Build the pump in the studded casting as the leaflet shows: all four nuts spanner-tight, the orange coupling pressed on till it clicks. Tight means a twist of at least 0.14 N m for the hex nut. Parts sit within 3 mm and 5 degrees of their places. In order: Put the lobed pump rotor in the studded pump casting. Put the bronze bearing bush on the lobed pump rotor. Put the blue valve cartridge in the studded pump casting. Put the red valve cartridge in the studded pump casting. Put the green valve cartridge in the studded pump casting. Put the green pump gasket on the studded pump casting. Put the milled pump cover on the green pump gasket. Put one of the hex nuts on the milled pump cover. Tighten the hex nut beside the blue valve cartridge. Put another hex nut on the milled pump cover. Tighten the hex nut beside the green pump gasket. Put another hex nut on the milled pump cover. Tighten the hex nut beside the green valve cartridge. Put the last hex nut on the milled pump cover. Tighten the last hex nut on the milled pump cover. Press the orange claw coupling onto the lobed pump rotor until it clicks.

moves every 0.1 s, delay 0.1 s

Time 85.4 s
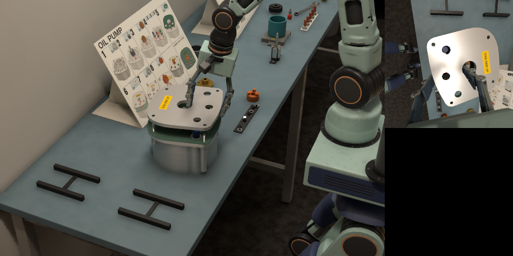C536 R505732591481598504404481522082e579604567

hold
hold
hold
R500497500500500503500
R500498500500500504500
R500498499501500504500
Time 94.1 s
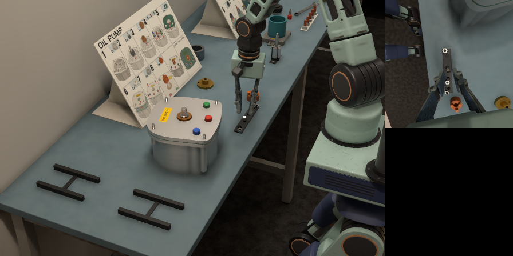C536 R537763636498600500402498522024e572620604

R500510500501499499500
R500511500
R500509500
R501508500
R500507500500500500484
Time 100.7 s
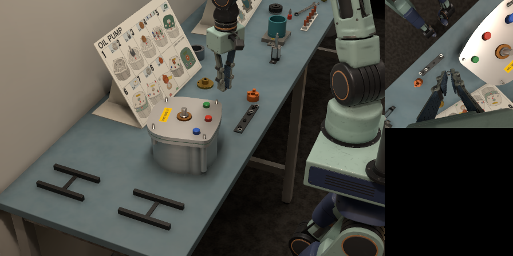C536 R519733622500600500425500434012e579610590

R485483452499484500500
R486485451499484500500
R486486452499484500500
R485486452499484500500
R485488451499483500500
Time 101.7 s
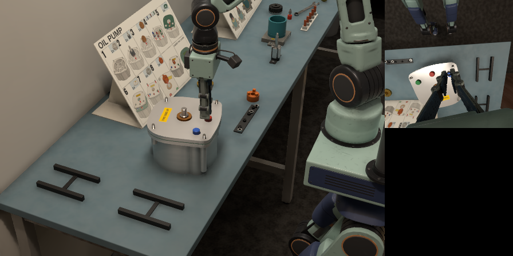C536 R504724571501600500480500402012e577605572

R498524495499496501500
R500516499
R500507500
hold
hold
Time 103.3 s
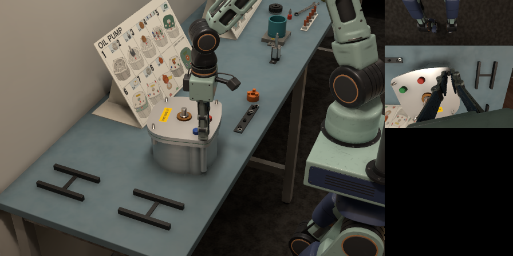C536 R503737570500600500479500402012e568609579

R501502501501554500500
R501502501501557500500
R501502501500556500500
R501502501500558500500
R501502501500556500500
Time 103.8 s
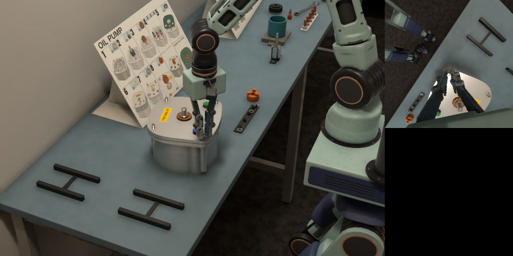C536 R503737570500600500406500465012e568608573

R501502501500557499500
R501502501501557499500
R501502501501557500500
R501502501500556500500
R501502501500557500500
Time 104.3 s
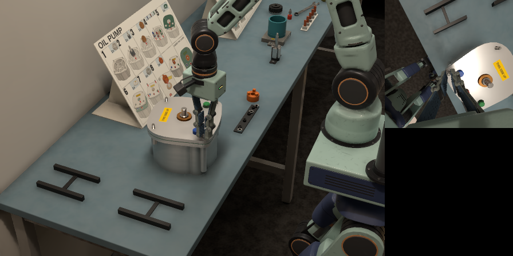C536 R504737570500600500423500563012e567607568

R501502501501557500500
R501502501501557500500
R501502501500557500500
R501502501500557500500
R501502501501556500500
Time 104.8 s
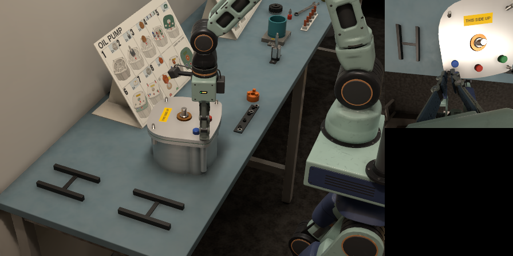C536 R504737569500600500517500599012e567607564

R501502501501557500500
R501502501500557500500
R501502501500557500500
R501502501501556500500
R501502501501556500500
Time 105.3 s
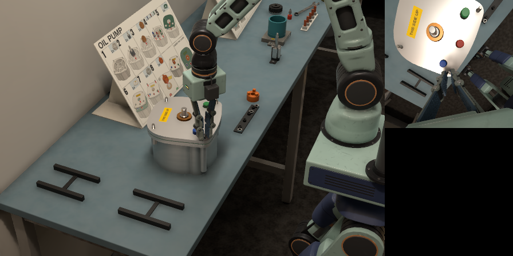C536 R503737569500600500594500534012e566607560

R501502501500556500500
R501502501500557500500
R501502501501557500500
R501502501501558500500
R501502501501557500500
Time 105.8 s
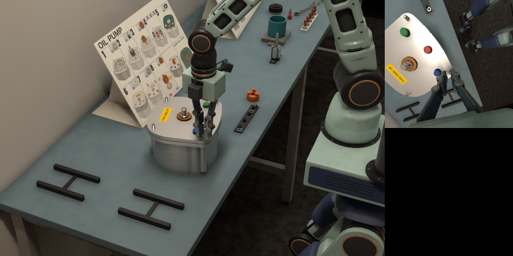C536 R503737569500600500577500436012e565607556

R501502501501556500500
R501502501501557500500
R501502501501553500500
R501502501500534500500
hold
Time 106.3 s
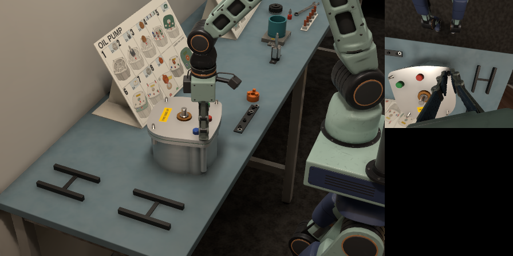C536 R503738569500600500490500401012e565607553

hold
hold
R501502501500501500510
R501500501501500500505
R500495500
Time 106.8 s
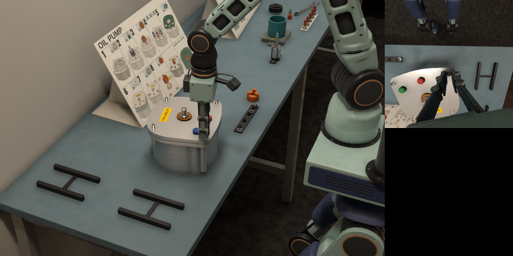C536 R503738569500600500485500401018e564607552

R500490499500496500504
R500492500499477500500
R500497500500457499500
R500500499500447499500
R500500499500444499500
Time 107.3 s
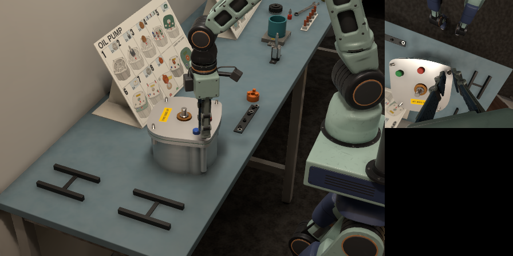C536 R503735569500600501528500404021e567607553

R500500500499444500500
R501500500499445500500
R501501500499445499500
R501500500500444499500
R500500500500445500500
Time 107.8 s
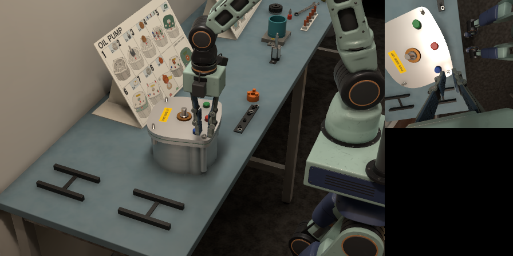C536 R504735569501600500597499476021e567606557

R501500500499445500500
R501500501499445499500
R500500501500444499500
R500500500500444500500
R500501500500444500500
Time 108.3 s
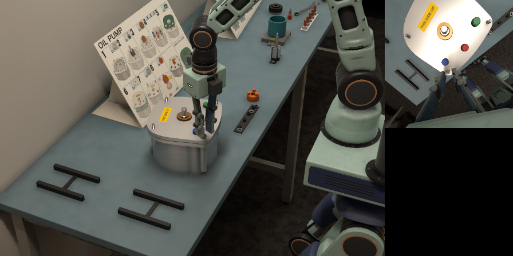C536 R504735569500600501570499572021e568606560

R500500501499445500500
R500500501499444499500
R500500501500445499500
R500500501500444500500
R499500501500445500500
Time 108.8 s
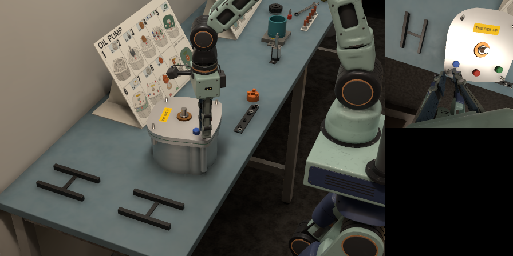C536 R504735570500600500473500596021e568606563

R499500501500445500500
R499500500500444499500
R500500500500445499500
R500500500499445500500
R499500500499445500500
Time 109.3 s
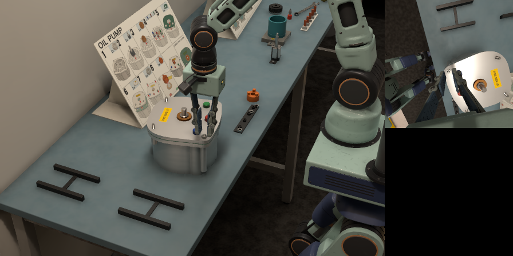C536 R504735570500600501403500526021e569607566

R499500500500444500500
R499500499500444500500
R500500499500443500500
R500500500500445500500e500501504
R500501500500445499500
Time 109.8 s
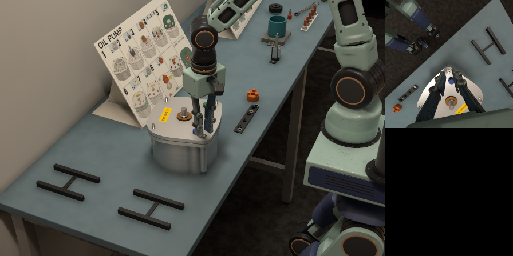C536 R503735570500600500429500429021e569607570

R500501499500448499500
R500505499499465500500
R500508500499485500500
R500507500500495500500
R500503500500498500486
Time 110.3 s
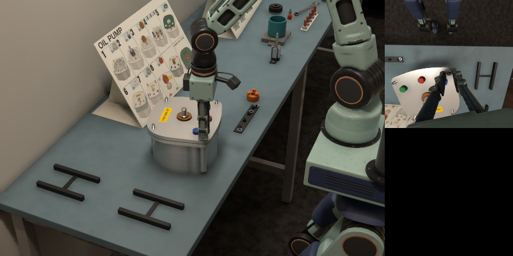C536 R503737570501600500485500401021e568608573

R500500500500501500500
R500500500500503500500
R500500500500503500500
hold
hold
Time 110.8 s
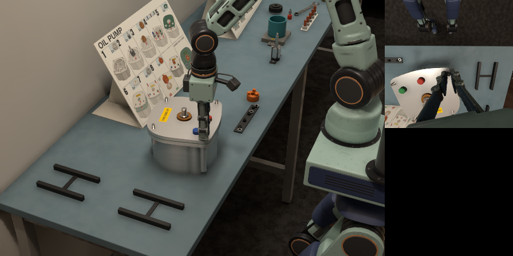C536 R503738569501600500483500401012e567608573

hold
hold
R500500501501523500500
R500500501501546500500
R500500501501556501500
R500500502501557501500
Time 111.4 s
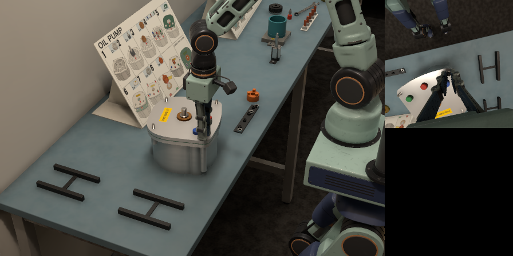C536 R503738569501600500452500412012e567608571

R500500502500556500500
R500500502500555500500
R500500502501555500500
R501500502501555500500
R501500502501556500500
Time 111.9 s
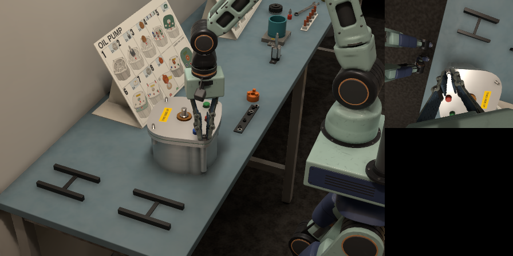C536 R503738569500600500400500498012e567607567

R501500502501556500500
R501500502501555500500
R502500502501556500500
R502500501501557500500
R502500501501555500500
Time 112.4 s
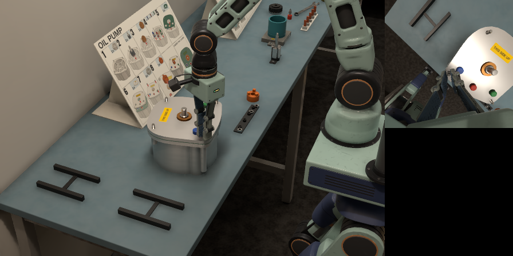C536 R503738569500600500448500585012e566607563

R502500501501556500500
R502500501500555500500
R502500501500556500500
R502500500500556500500
R501500500500556500500
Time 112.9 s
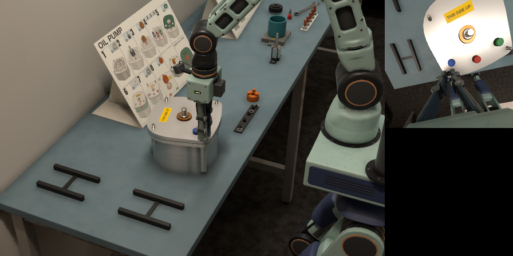C536 R503738569500600500547500588012e566607559

R501500500500556500500
R501500500501555500500
R501500500501556500500
R501500500500555500500
R500500500500555500500
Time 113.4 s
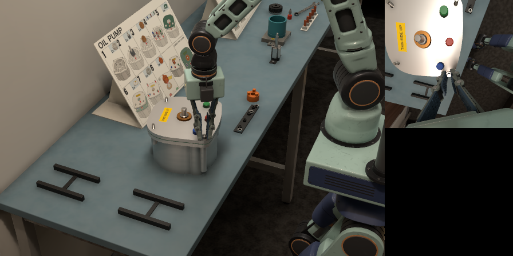C536 R503738569500600500600500503012e565607556

R500500500500556500500
R500500500501557500500
R500500500501556500500
R500500500501555501500
R500500501501555501500
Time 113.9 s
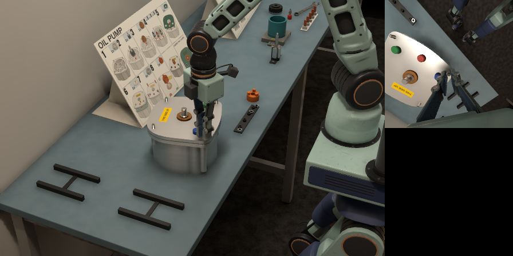C536 R503738569501600500552500415012e564608552

R499500501501552501500
R499500501500533500500
R499499501500512500500
hold
hold
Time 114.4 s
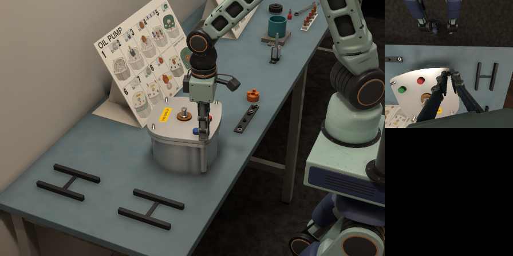C536 R503738569501600500485500401012e563608549

R499499501501500500510
R499498501501500500505
R500494500
R501492499500495500500
R501494499500476500504
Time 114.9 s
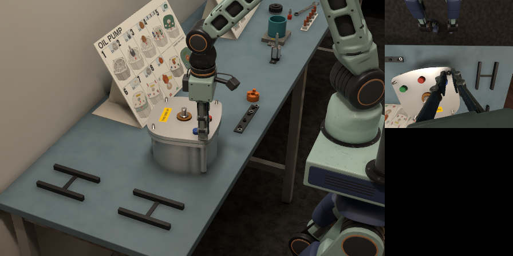C536 R503737569501600500484500401017e564608549

R500498499499456500500
R500500500499447499500
R500500500500445499500
R501500500500444500500
R501500499499444500500
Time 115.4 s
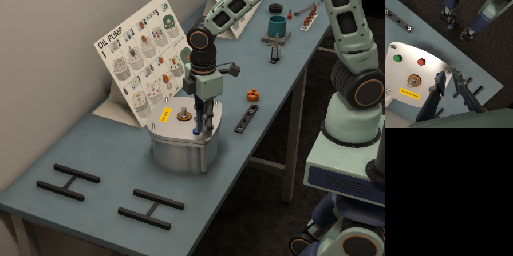C536 R503735569501600500556500417021e566607552

R501500500499445499500
R500500500500444499500
R500500500500444500500
R501500500499445500500
R501500501499445499500
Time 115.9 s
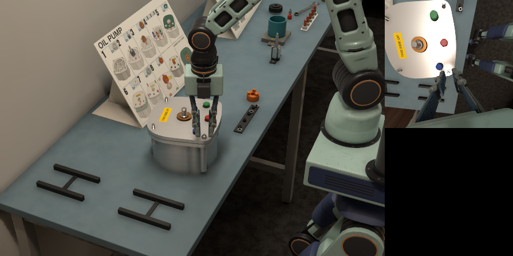C536 R504735569500600501600500507021e567606556

R501500501500444499500
R500500500500445500500
R500500500499444500500
R500500501499444499500
R500500501500445499500
